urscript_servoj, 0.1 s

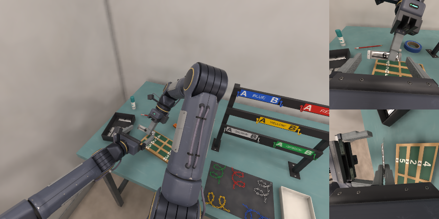R joints 71 25 18 89 13 73 -57, 337 -476 124, 22 58 -78, 0 -80 -59, 4. L joints -23 93 55 72 62 -4 38, 359 -444 137, 0 -96 -29, -100 0 0, 110. Torso joints 519. Camera 15 -75 720, 38 -64 -66, -86 -51 0
servoj([1.2431, 0.4357, 0.3165, 1.5563, 0.2283, 1.2719, -0.9957]) # right
rq_move(245) # right
servoj([-0.3927, 1.6212, 0.9653, 1.2613, 1.0810, -0.0676, 0.6695]) # left
rq_move(0) # left
set_torso([0.519])

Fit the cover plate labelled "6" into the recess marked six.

servoj([1.2431, 0.4362, 0.3166, 1.5555, 0.2281, 1.2723, -0.9958]) # right
rq_move(242) # right
servoj([-0.4012, 1.6219, 0.9593, 1.2526, 1.0859, -0.0632, 0.6716]) # left
rq_move(7) # left
